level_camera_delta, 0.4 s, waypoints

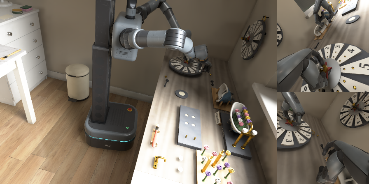R 541 652 1171, 1 100 0, 85 0 53, 21, tips 17 20 108, 26 72 109, 6 44 75, -13 40 67. L 519 708 1436, 1 100 0, -64 0 77, 10, tips 16 -28 107, 25 -63 109, 6 -45 63, -13 -42 57. Base. Camera 1530, 9 60 80, 99 -15 0

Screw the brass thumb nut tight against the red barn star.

R500501501500500500501t500499500i500499500m500500500r500500499 L501501498501554500490t502484493i499517490m500500500r500501501 B500500500
